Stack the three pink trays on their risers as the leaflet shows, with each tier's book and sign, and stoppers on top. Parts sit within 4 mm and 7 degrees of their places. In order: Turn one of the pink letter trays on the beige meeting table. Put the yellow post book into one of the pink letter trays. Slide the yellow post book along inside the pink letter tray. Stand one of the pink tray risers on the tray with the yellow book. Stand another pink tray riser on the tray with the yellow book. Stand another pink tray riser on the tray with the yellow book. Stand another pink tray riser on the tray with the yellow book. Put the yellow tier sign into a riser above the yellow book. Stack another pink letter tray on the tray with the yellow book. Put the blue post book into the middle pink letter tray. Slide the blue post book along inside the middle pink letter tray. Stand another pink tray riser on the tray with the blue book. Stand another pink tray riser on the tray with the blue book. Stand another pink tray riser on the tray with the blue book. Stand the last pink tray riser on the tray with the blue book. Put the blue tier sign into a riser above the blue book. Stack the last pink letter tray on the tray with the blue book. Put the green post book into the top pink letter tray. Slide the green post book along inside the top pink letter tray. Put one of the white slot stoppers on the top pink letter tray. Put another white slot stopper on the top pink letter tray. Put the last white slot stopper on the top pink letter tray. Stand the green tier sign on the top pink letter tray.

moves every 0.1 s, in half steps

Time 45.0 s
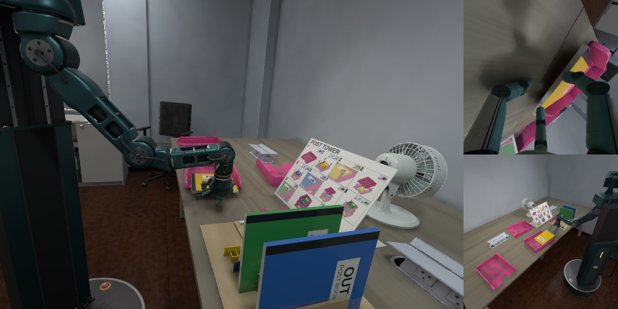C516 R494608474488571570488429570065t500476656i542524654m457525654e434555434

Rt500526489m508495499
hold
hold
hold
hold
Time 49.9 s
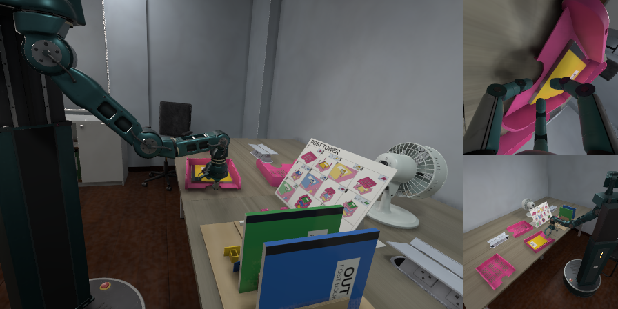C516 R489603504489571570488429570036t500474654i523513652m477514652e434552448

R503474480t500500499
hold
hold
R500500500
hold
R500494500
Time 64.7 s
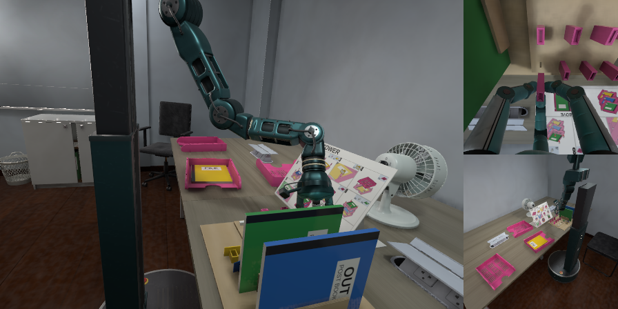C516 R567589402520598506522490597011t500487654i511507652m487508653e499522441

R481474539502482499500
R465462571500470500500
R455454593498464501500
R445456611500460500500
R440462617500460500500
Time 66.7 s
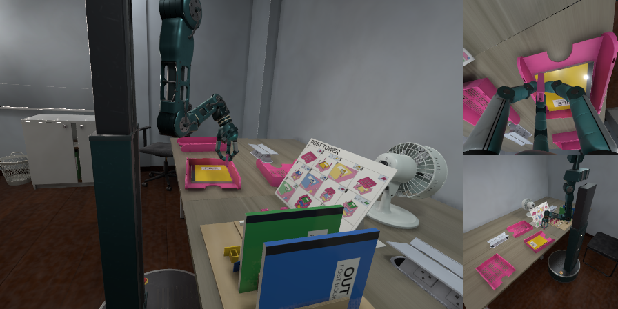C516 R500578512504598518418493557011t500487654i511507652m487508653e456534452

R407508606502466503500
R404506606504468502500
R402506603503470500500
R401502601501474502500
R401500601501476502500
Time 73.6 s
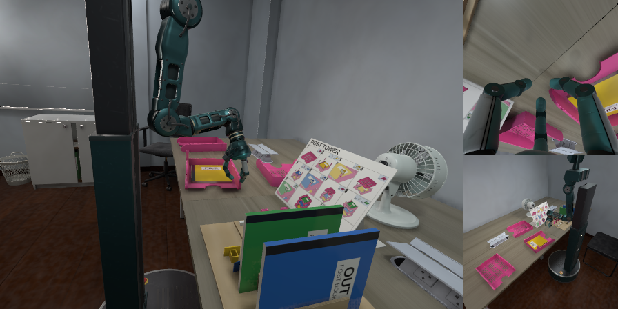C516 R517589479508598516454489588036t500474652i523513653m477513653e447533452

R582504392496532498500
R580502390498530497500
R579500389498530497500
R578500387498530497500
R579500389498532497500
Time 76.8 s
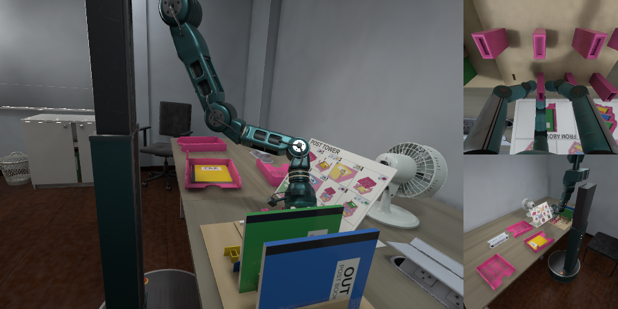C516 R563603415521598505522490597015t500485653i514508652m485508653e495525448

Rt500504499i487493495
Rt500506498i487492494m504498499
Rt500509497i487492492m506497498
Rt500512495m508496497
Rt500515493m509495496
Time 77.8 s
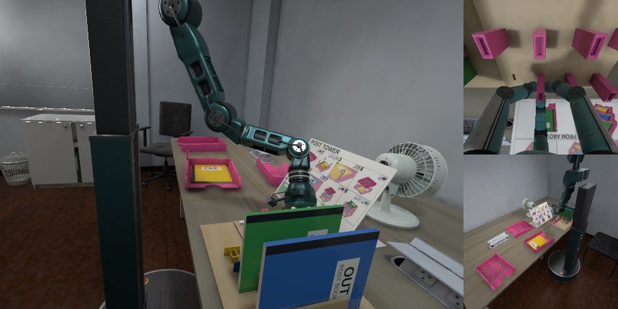C516 R563602415521598505522490597011t500487653i511506651m487507653e495525448

R500474500
R500460500
R500452500
R500448500
R500452500
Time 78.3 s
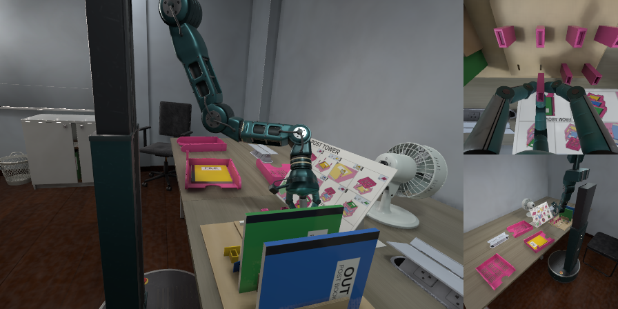C516 R563591415521598505522490597011t500487653i511506651m487507653e492527448

R500470500
hold
hold
hold
R496488518498500501500
R491474542496500501500
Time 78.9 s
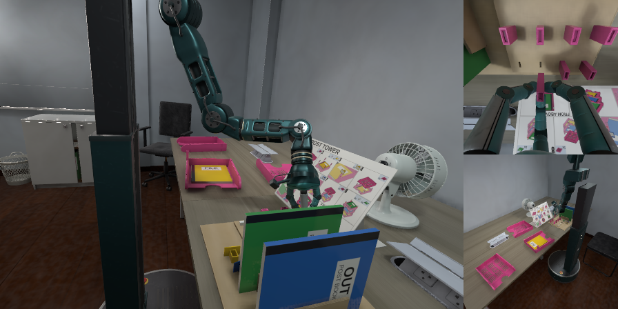C516 R563588416520598505523491597011t500487653i511506651m487507653e492527449

R482462573494496502500
R476456598494490502500
R470460617494484502500
R466468625496478501500
R463478627498474501500
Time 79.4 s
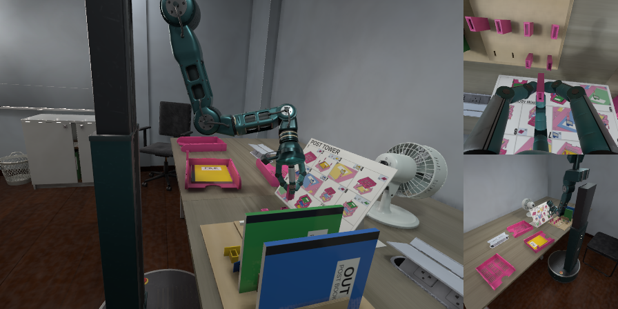C516 R557578440519598501513496599011t500487653i511506651m487507653e482531458

R462484626500470503500
R460490627502466503500
R458492628502464503500
R456496628504462502500
R456502628504462502500
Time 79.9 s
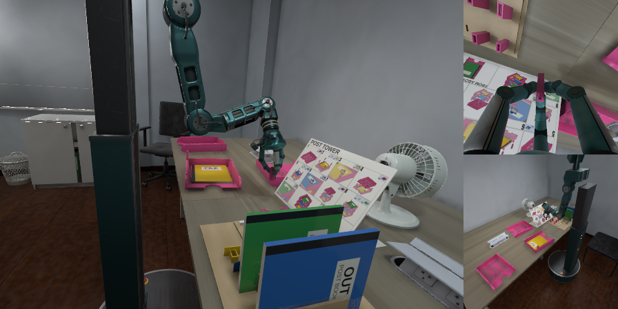C516 R546575473517598506484497599011t500487653i511506651m487507653e473533464

R456506628505462504500
R456506628505462504500
R454508626505462504500
R456510628504462502500
R457510629504462502500
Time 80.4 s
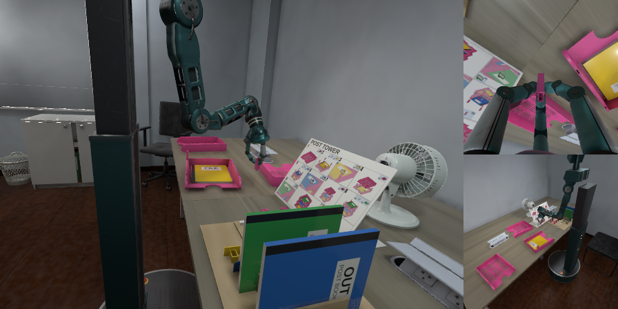C516 R535577505512598513453494588011t500487653i511506651m487507653e471532470

R457510629504464502500
R454508629504464502500
R453508627504464502500
R453504627504464502500
R453502627503464500500
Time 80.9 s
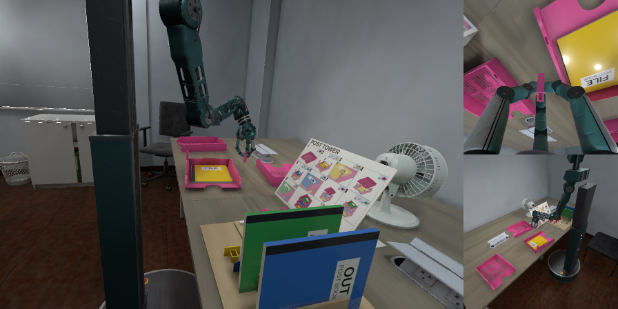C516 R523579538506598518428492569011t500487653i511506651m487507653e474529483

R452496626503462500500
R450494624504460499500
R451494619503458498500
R454498606503460498500
R463506585503466498500
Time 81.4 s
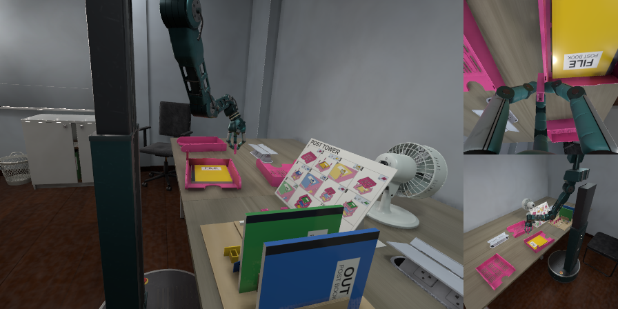C516 R511578569500598520409492540011t500487653i511506651m487507653e473521502

R475518561503474498500
R487528532502486499500
R496530511
R500520500
R500508497
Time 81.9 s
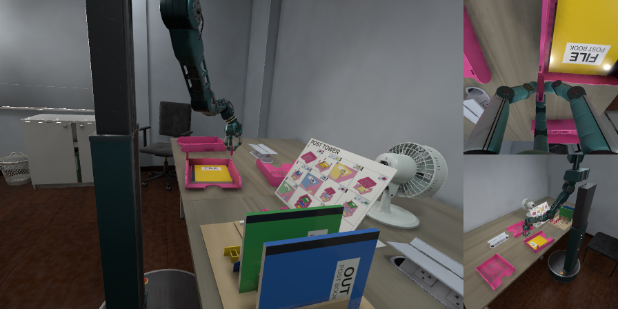C516 R507584577499598521405493529011t500487653i511506651m487507653e473518507

hold
R502500499
hold
hold
hold
R500502500
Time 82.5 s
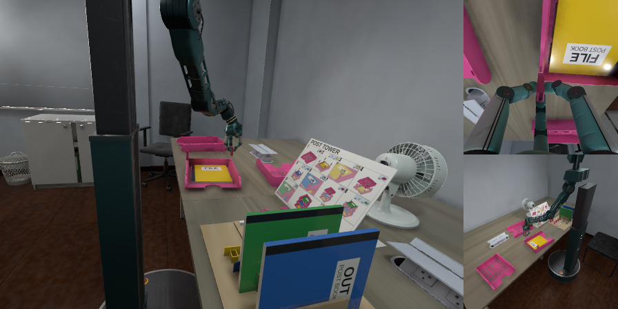C516 R507584577499598521405492529011t500487653i511506651m487507653e473518507

R502506499
R503510500
R503512500
R502512499
R502512499
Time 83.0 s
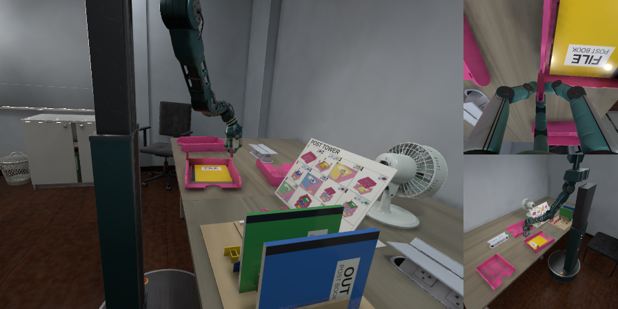C516 R508587577499598521405492529011t500487653i511506651m487507653e473517507

R500512500
R500512500
R500510500
R500510500
R500510500
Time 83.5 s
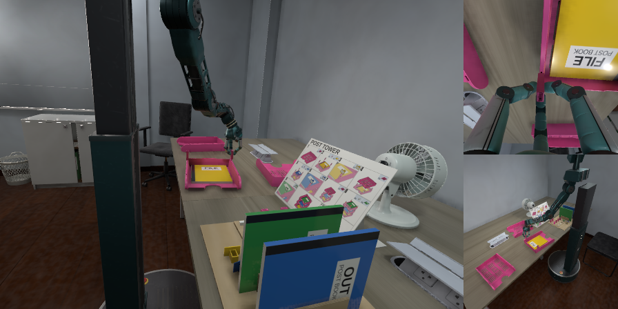C516 R508590577499598521405492529011t500487653i511506651m487507653e474517508

R499510498
R500510500
R500510500
R500508500
R500504500
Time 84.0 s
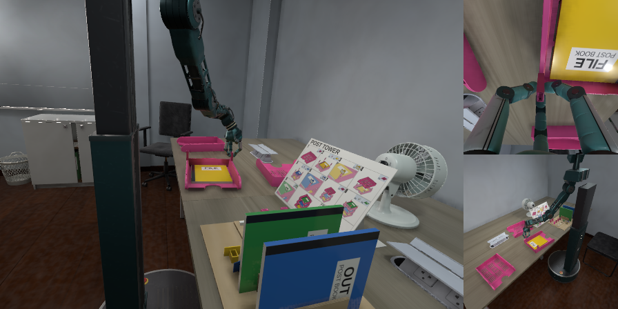C516 R508592577499598521405493529011t500487653i511506651m487507653e474516509

hold
hold
Rt500489499i507504499m492505500
Rt500491497m493504499
Rt500491497i507504499m493504499
Rt500491499i510506500m494503500
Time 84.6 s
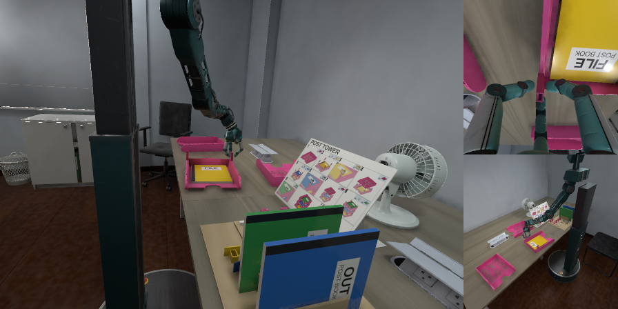C516 R508593577499598521405493529025t500478650i517510650m481511652e474516509

Rt500496502i505503502m498501501
Rt500500502i502501502
Rt500503502
Ri498499501
hold
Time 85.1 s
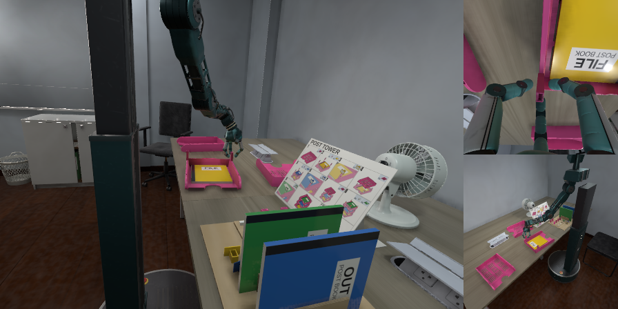C516 R508593577499598521405493529031t500476653i521512652m479512653e474516509

hold
hold
R500478500t500498500i502501500m498501500
R500458497501502502500t500497500
R507448482508516507500
R517456460516534511500
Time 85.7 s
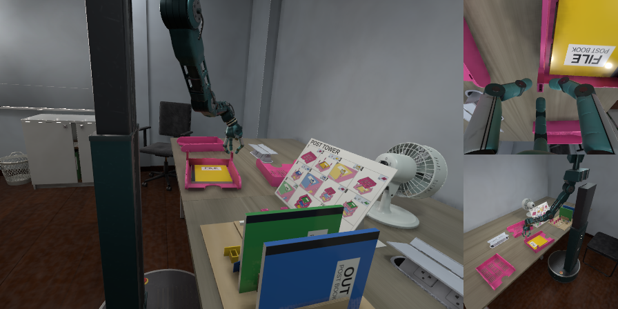C516 R508586576498597523406490533035t500474653i522513652m478513653e473519506

R528472434526558518500
R536488414532578523500
R540498400536590525500
R542500396535592524500
R544500395534594522500
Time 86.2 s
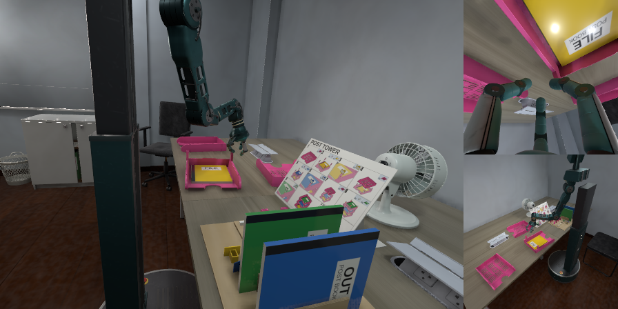C516 R517582555506587549449460576036t500473653i522513652m477513653e472529483

R547500393534594522500
R551504387533596521500
R551506385532596519500
R549506381530594520500
R548506380530594520500
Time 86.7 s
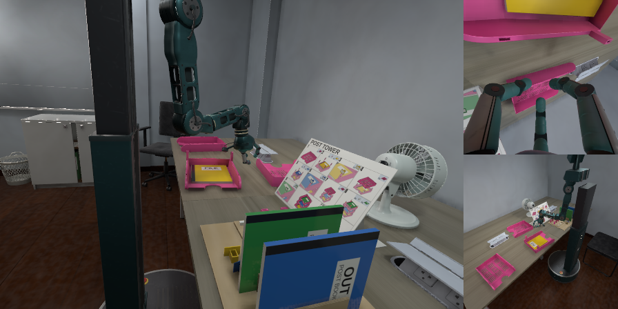C516 R530582526537575555526435571036t500473653i522513652m477513653e464534463

R545506379528594521500
R542506379527594522500
R538506377526594525500
R535508377525594526500
R534508378524594529500
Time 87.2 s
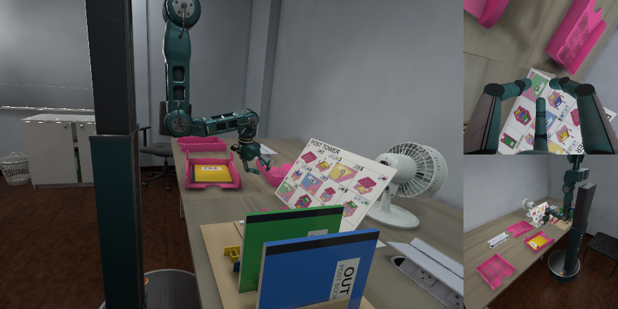C516 R541583494559574531576436508036t500473653i522513652m477513653e457534458

R532508382525594531500
R530506386525594534500
R529506389523594535500
R529508391523594538500
R530508393524592539500
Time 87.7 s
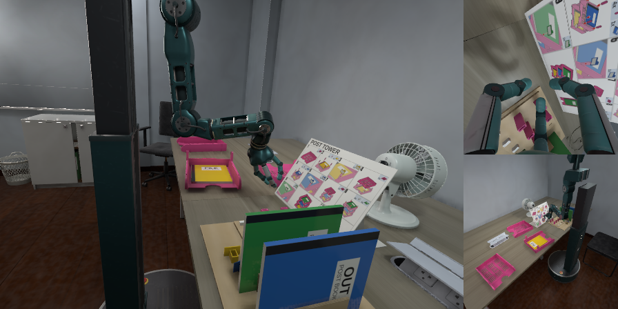C516 R548586464548588502566466433036t500473653i522513652m477513653e467534458

R531508395523592540500
R533510393521592542500
R533510393521588542500
R531508397519582538500
R526510411514570532500
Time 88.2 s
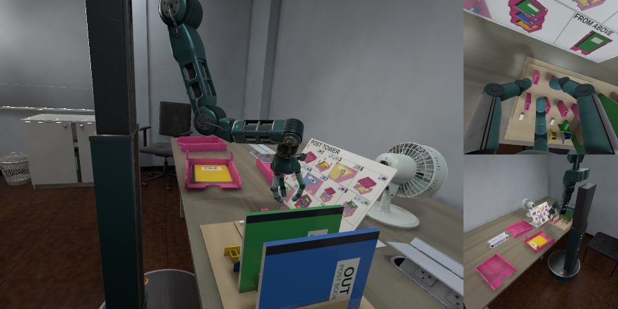C516 R555588437512599497503497400036t500473653i522513652m477513653e488528447

R520516430509556526500
R510524460505532514500
R504528485501512504500
R500522500
hold
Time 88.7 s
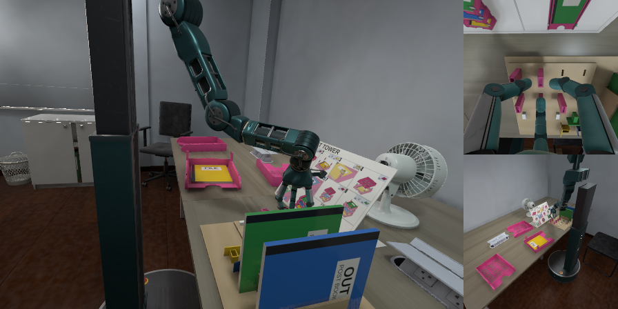C516 R557594427499600501476501403036t500473653i522513652m477513653e496523439

hold
hold
hold
R500514500
R500526500
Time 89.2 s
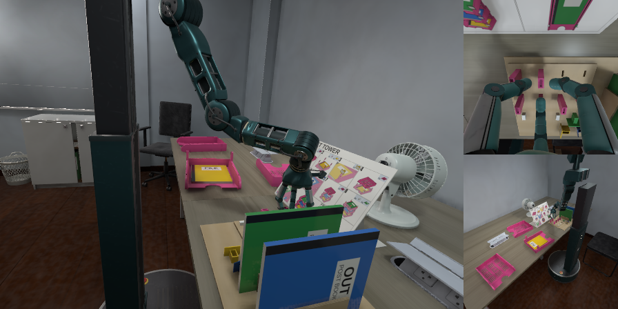C516 R558595427500600500477500403036t500473653i522513652m477513653e496523440

R500530500
R502526499
R502524499
R502522499
R500514500
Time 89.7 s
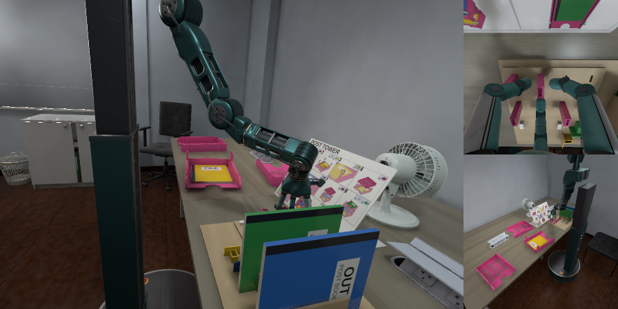C516 R558602427500600500477500403036t500473653i522513652m477513653e499521438

hold
hold
Rt500511500i491495500m509495500
Rt500513500i489494498
Rt500512499i488493497m509495499
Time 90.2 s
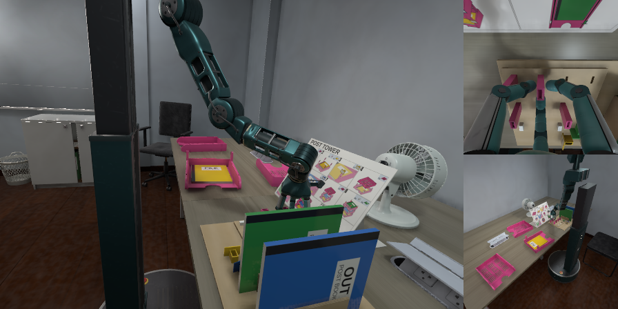C516 R558602427500600500477500403018t500484653i515508652m484509653e499521438

Ri487493495m505497499
Rt500504500i488493495
Rt500506499i487493494m503498499
Rt500510498m505497499
Rt500512496i488493493m506496498
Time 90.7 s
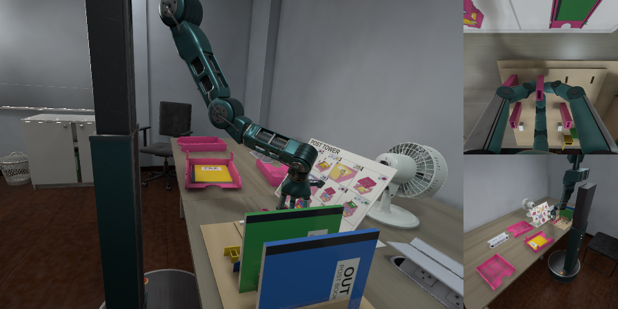C516 R558602427500600500477500403012t500486654i511506651m486508653e499521438

Rt500514494m508496497
Rt500515492m508495496
hold
hold
R500490500
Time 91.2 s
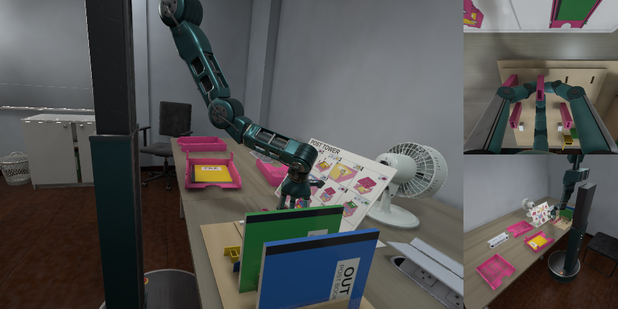C516 R558602427500600500477500403011t500486654i511506652m487508653e499521438

R500476500
R500460500
R499450498
R500448500
R500452500
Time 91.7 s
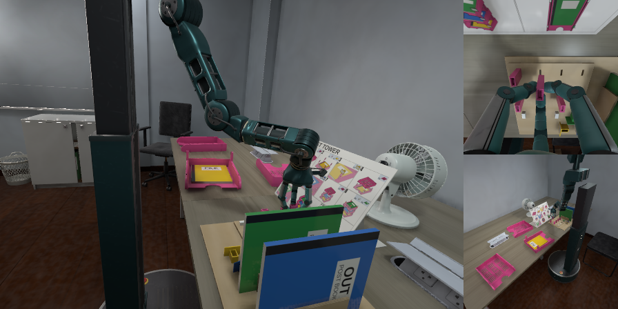C516 R558591427500600500477500403011t500486654i511506652m487508653e496523440

R498470501
hold
hold
hold
R488490514497500500500
R469478533
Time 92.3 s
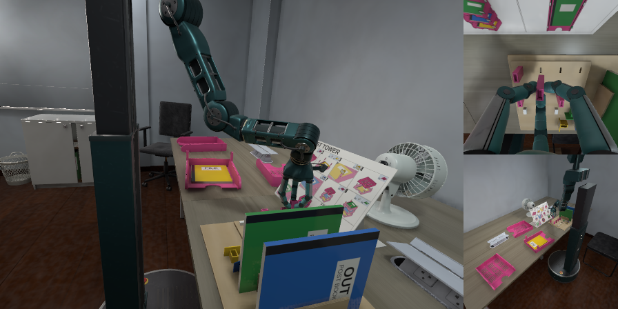C516 R557588428500600500477500403011t500486654i511506652m487508653e494524441

R444466559494498499500
R427462579490496500500
R416464595488490501500
R414472602491482502500
R414484606494474505500
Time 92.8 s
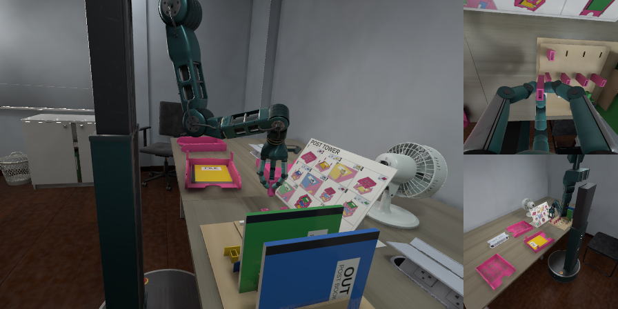C516 R539579448501600492484492402011t500486654i511506652m487508653e474532454

R414496609495470506500
R413506607495466506500
R410512607496462505500
R406514605499456506500
R402514600502452506500
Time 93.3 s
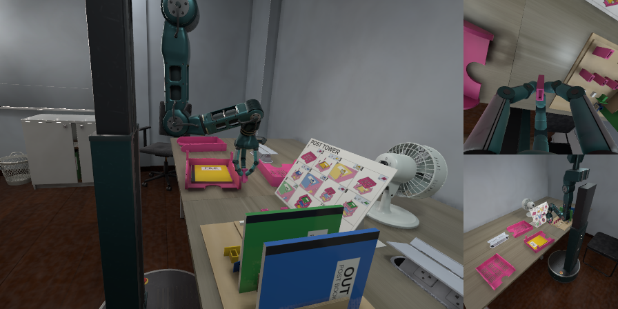C516 R517580475500599487515487402011t500486654i511506652m487508653e455534458

R400512594504450505500
R397508589504446505500
R389502582505444504500
R382498576508442504500
R375494563509440506500
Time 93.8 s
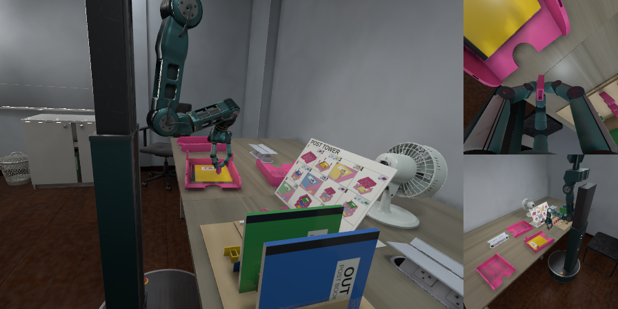C516 R490581497503599489558490419011t500486654i511506652m487508653e446532449

R373494554510438507500
R377498546511440512500
R386502538511442514500
R407512529508452514500
R432522523507464512500
